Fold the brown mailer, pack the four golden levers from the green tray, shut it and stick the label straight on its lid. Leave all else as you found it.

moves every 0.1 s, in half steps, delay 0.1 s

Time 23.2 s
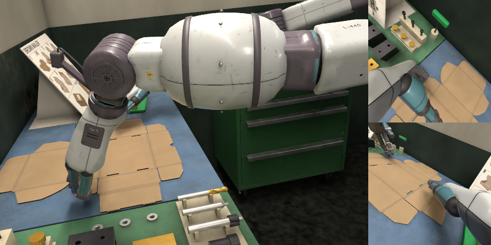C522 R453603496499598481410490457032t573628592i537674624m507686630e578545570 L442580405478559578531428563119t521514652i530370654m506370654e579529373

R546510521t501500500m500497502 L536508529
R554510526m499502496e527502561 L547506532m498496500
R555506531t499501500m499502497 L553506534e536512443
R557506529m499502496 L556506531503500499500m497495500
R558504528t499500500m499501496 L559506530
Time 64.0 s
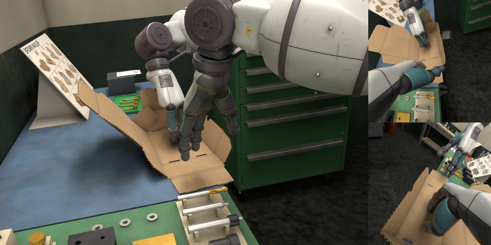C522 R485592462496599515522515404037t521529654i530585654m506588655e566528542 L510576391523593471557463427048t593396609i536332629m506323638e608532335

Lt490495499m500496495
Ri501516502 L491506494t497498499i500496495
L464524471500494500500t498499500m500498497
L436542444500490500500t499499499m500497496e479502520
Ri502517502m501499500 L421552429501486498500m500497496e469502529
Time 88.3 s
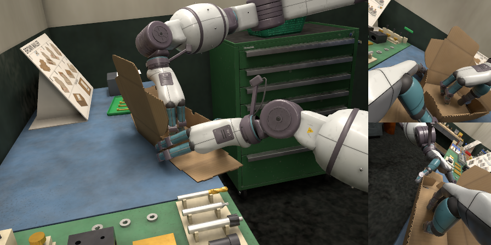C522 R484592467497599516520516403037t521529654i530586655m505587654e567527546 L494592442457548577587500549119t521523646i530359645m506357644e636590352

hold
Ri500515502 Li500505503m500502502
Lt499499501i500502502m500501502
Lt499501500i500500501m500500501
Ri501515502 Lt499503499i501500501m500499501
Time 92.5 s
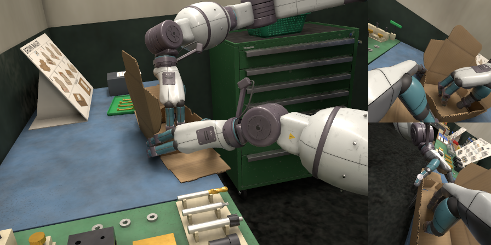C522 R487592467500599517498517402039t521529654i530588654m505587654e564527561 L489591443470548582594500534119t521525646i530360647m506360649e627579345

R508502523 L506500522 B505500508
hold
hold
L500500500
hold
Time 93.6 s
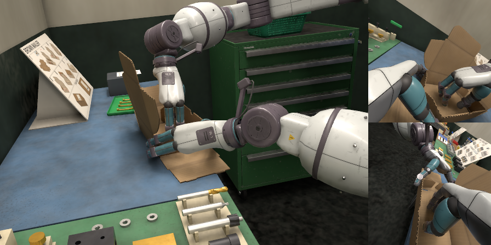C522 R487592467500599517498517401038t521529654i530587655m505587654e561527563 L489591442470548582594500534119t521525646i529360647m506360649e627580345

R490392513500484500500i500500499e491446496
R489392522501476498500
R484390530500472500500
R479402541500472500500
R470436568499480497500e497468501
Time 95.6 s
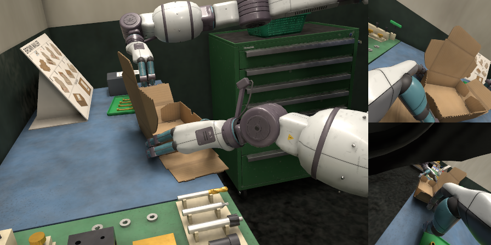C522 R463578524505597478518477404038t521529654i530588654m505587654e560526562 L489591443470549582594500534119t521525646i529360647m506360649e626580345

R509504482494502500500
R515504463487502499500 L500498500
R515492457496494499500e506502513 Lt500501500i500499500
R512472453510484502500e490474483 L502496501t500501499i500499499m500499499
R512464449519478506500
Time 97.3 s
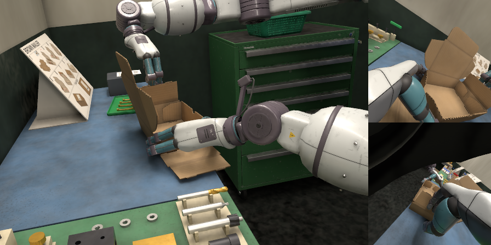C522 R469571504504599488533488406038t521529654i530588654m506588655e560523561 L490590443471548582594500534119t521527645i529359647m506359648e627580345

Lt500489504i500507503m500503501
Lt500490504i500508503
L499500502t500493502m500502500
hold
Lt501498500i500502501
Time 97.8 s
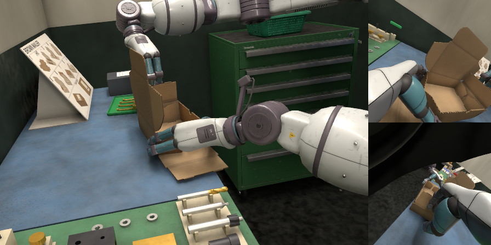C522 R469571504504599488533488406038t521529654i530588654m505587654e560523561 L490590443471548582594500534119t520517649i530364649m506362649e627580345

Rm500501501 Lt501499500
L499500502t501500501i500501501
Lt501501500i500501500
Rm501500500 Lt501502500i499500500m500499501
Li500499500
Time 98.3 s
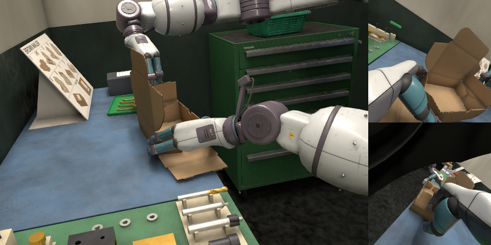C522 R469571504504599488533488406039t521529654i530588654m505588655e560523561 L489590443470548582594500534119t521518648i530364649m506363649e626580345

Lt500502500
hold
hold
Rm499500500
R501500498498500499500
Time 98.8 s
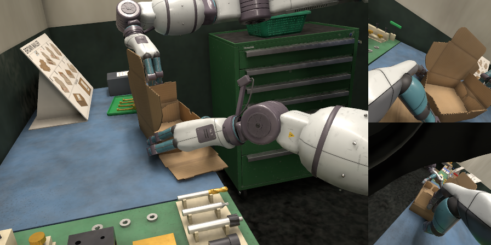C522 R469571504504599488533488406038t521529654i530588654m506588655e560523561 L489590443470548582594500534119t521521648i529362649m506362650e626580345

R507502483484502496500
R513508467470502490500
R516518461466500488500
R513522462470500490500e503534488
R512530464476500490500 L500500500
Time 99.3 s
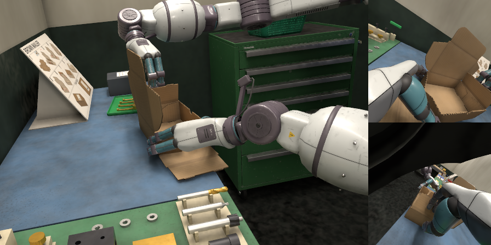C522 R471572498509596472531471410038t521529654i530588654m505587655e560528560 L489590443470548582594500534119t521521648i529362649m506362650e626580345

R513534468480500492500
R512540470493500497500i500501501
R508538475511500504500i500502501
R506536481529500509500
R504530491538500513500m501502501
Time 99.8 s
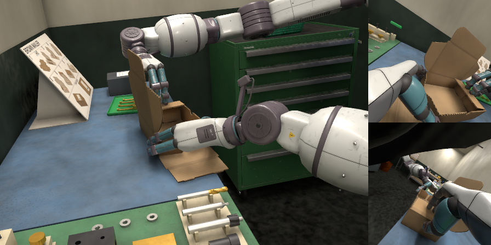C522 R474580490513592463530461413038t521529654i530587655m505586654e561535557 L489590443470548582594500534119t521521648i529362649m506362650e627580345

R501520498528500511500
hold
hold
Rm500499500
hold
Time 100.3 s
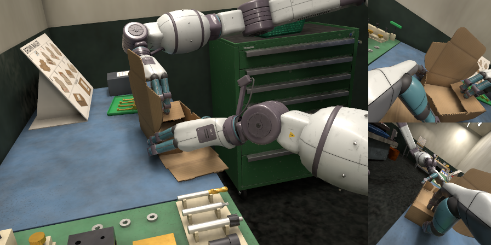C522 R474584489506598480532479408039t521529654i530588655m506589655e561533560 L490590443470548582594500534119t521521648i529362649m506362650e626580345

R499510497510500502500t500505500i500499500
R498522495525500508500t500506500
R498526495532500511500t500506500e496476500
R498520499532502511500t500505500
R499512504524502510500t500505500
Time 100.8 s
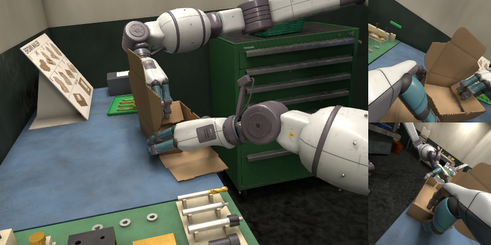C522 R474588489502600494533494406034t522534654i530588655m506588655e561531559 L489590443470548582594500534119t521521648i529362649m506362650e626580345

R499506502511500504500t500505500
Rt500505500
Rt500504498i500496499m500498499
Rt501513496i500490498m500495499
R500502500t502521492i500484496m500492497
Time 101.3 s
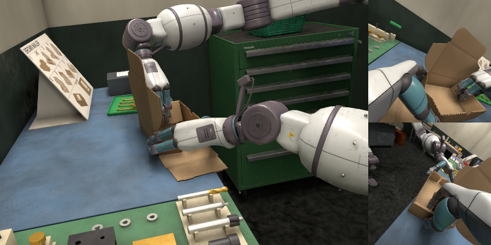C522 R473590490498600505532505405028t522539654i530587655m506588655e560529560 L489590443470548582594500534119t521521648i529362649m506362650e626580345

Rt502524492i500483496m500492498
Rm500494498
R500500500494500498500
R499500504481500494500t502520493i499486496m500495499
R497500507471500491500t502521493m500494499
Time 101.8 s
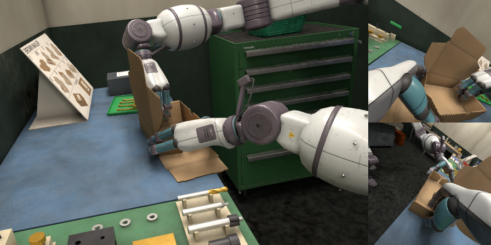C522 R473590490499600503532503405018t522544652i530582654m506583653e560529560 L489590443470548582594500534119t521521648i529362649m506362650e626580345

R496498509470500490500i499485496
R498500506468500489500
R499500504468500489500i500485496m500494498
R499500502476500490500i500486496m500494498
R500500500487500495500t501514495i500488496 Li501502501
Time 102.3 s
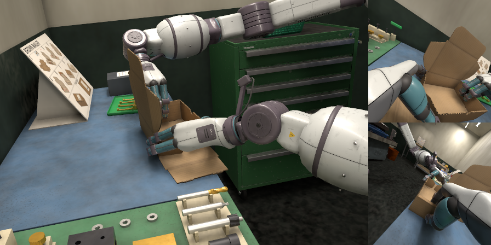C522 R473590491508597476531475408005t522552650i529576653m506578653e562536558 L489590442470548582594500534119t521521648i529361648m506362650e627580345

R501500496502498501500i500487496
R502500494519498507500
R501498492529500509500e498472516
R501500492530500510500t501516494i500486495m500495498e497470514
R500502494530500510500e497472507
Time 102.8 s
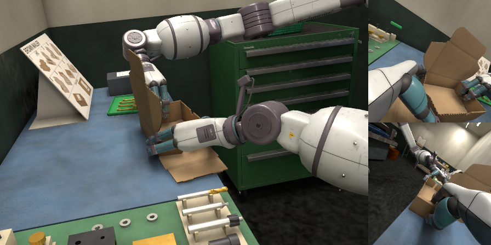C522 R473590491506598482532481407005t522552651i530576654m506577653e561535558 L489590443470548582594500534119t521521648i529361648m506362650e627580345

R502504494530500510500
R501504496522500509500
R501504498511498504500
Lt501499500
R500504500500500500500
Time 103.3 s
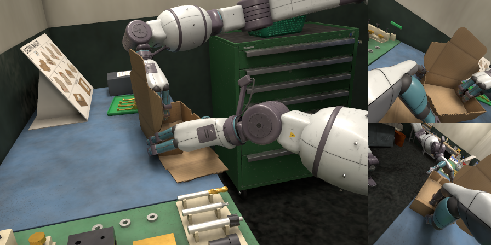C522 R473590491499600503532503405004t522551651i530575653m506576652e560529559 L490590443470548582594500534119t521521648i529361648m506362650e627580345

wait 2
Li500501500
Li500501500
Lt500501500i500499500m500499500
Lt500502499i500499499m500499499
Li500498499m500498499
Lt500502498m500498498
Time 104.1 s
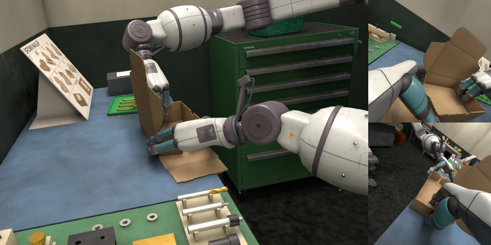C522 R473590491499600503532503405004t522551651i530575653m506576652e561529560 L490590443470548582594500534119t521522647i529360647m506361649e627580345

Lt500505497i501495496m500495496
Lt504509495i501493494m500492494
Lt500510495i501491493m500490493
Lt497507496
Lt498505497m500496497
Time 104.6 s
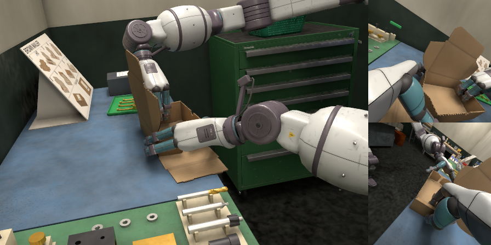C522 R473590491499600503532503405004t522551651i530575653m506576652e561529560 L490590443470548582594500534119t523532642i530351641m506351642e626580345

Lt499503498
hold
Lt500501499
L505496483
L516490450500502500500
L527484429496508500500
L533480425489514500500
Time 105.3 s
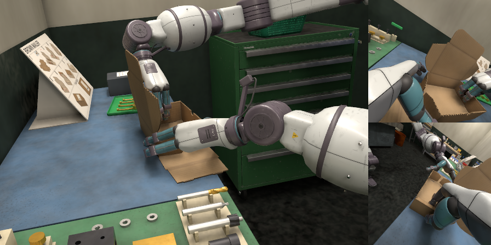C522 R473590491499600503532503405004t522551651i530575653m506576652e561529560 L491589439471549582594500533119t521536639i530349639m506349640e629578341

L535476439477524499500
L539474457461538501500
L541472467450548501500
L547470469445552502500
L549470470442554500500
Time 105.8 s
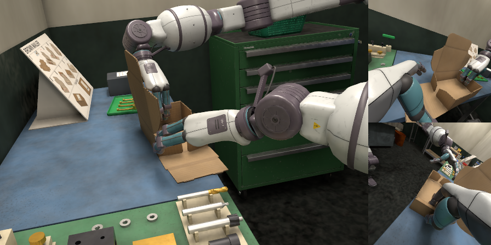C522 R473590491499600503532503405004t522551651i530575653m506576652e561529560 L501584424489569572599507508119t521536639i530349639m506349640e630554324

L550470473440556499500
L551470475440556499500
L553472476442556500500e468442498
Rt500517494i499488496m500495498 L555474477442556500500e470444501
L555474477440556499500e471450503
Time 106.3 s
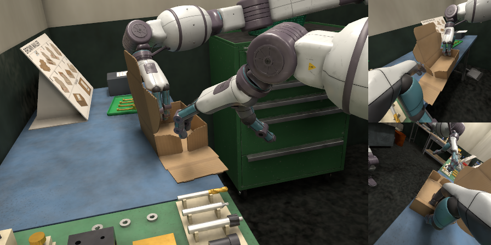C522 R473590491499600503532503405004t522551651i530575653m506576652e561529560 L516578415512596526591501458119t521535639i530349639m506349640e625538321

L547478480448546501500e474460507
L524488488470526499500
hold
hold
hold
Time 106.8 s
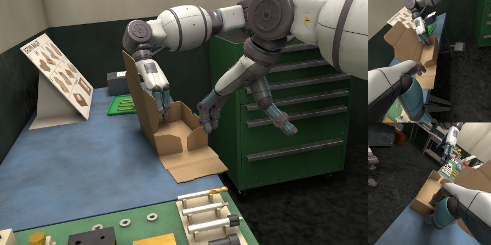C522 R473590491499600503532503405004t522551652i530575653m506576652e561529560 L525574409513599489574483435119t521535639i530349639m506349640e620530322

hold
Lt503498501
Lt533478509i501494496m500495500
Lt568441503i504487492m500487499
Lt578404483i506482487m500473493
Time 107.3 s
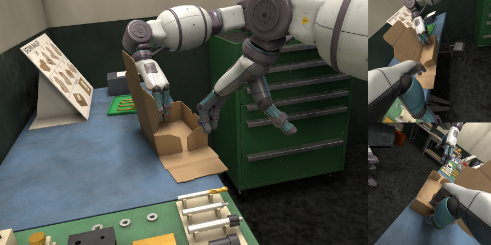C522 R473590491499600503532504405004t522551652i530575653m506576652e561529560 L525574409513598489574483435119t539526645i530346637m506346640e620530322

Lt547383457i506482486m501469487
Lt491389447i504486488m501479490
Lt471429465
Lt471467485m500497497
Lt484490498
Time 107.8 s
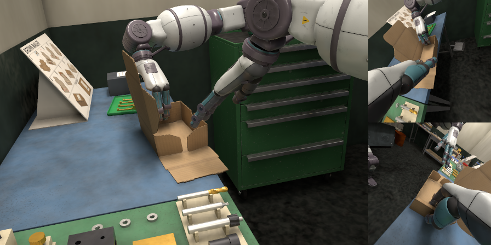C522 R473590491499600503532504405004t522551652i530575653m506576652e561529560 L525574409513598489574483435040t585379593i537323620m506313628e620530322

L506498517498498499500t491496499
L518486557494488493500t494497499m500499499
L527476595490480487500t498498499
R497506501i500487496m501494498 L531472611490476483500e422486555
L533474610490476483500
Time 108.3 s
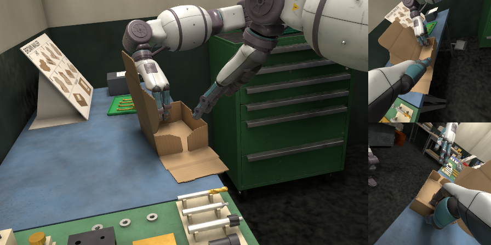C522 R473590491499600503532504405004t522551652i530575653m506576652e561529560 L530571422520597486579475443035t574372592i537323620m506310626e613529326

L534472609491476485500t500500499
L532474608491478485500t499500500
L525474609491476484500t499500500e419482584
L510478608491474484500e420480591
L482488603494472487500e428490594
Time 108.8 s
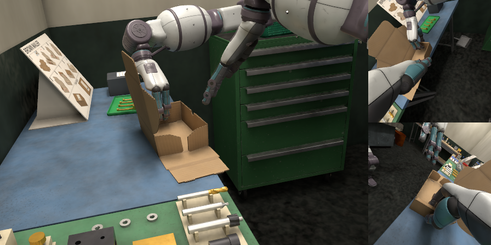C522 R473590491499600503532503405004t522551652i530575653m506576652e560529559 L539563450538591485585460465035t573372592i537323620m506311626e592526345

L459496598498470488500e436498595
L446498592499468491500e441494597
L444500592499468491500e448494598
L444500592500468494500e454496598
L444502592500468494500e459492598
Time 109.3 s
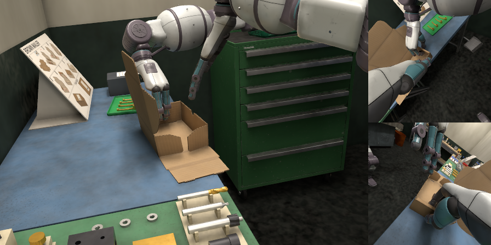C522 R473590491499600503532503405004t522551652i530575653m506576652e560529559 L528562476550586496586450491035t573372592i537323620m506311626e575523371

L444500590500468494500e464490600
L444500590499468491500e467466597
L444500590499468493500e470456600
L452502576500474496500e480474587
L472502543501486498500e492492546
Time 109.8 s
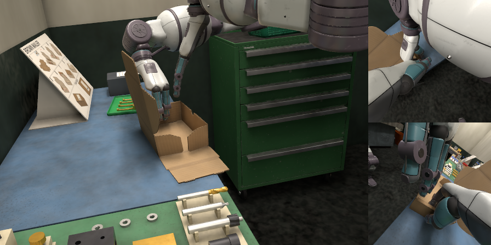C522 R473590491499600503532503405004t522551652i530575654m506576652e560529560 L515561501556582510580443516035t573372592i537323620m506311626e566517399

hold
hold
hold
hold
hold
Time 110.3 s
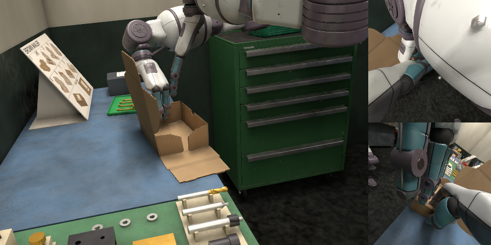C522 R473590491499600503532504405004t522551652i530574653m506576652e560529560 L513561504556582513580442519035t573372592i537323620m506311626e565516405

L497502501
hold
L497502501
hold
Rt500517494m500493497
Rt500515494i499489496m500494497
Rt499511496i499491497m500495498 L500502489500510500500
Rt499509497i500493498m500496498 L503502475500524500500
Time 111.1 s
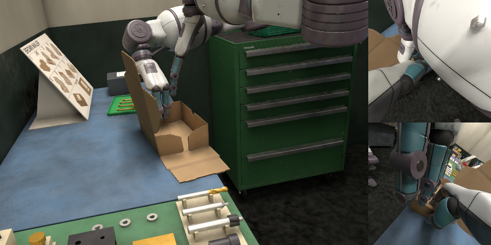C522 R473590491499600503532504405004t522550652i530574653m506575652e560529560 L512562504556582513580442519035t573372592i537323620m506311626e565516405

Rt500508497i500494498m500497499 L505504467500532500500
Rt500507497m500498499 L505504467500534500500
Ri500495498 L504504469500534500500
Rt500507498i500496499 L504504469500534500500
Rm500499500 L502512479501522498500
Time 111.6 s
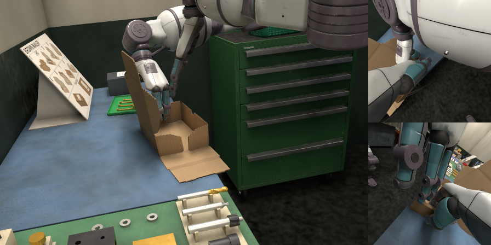C522 R473590491499600503532504405005t522550652i530575653m506576652e560529560 L513562496557582497582443497035t573372592i537323620m506311626e566517400

Rt500506498 L500520489501508498500
L501526498
L500528500e501508498
L499530502500500500500
Rt500506499 L498532499
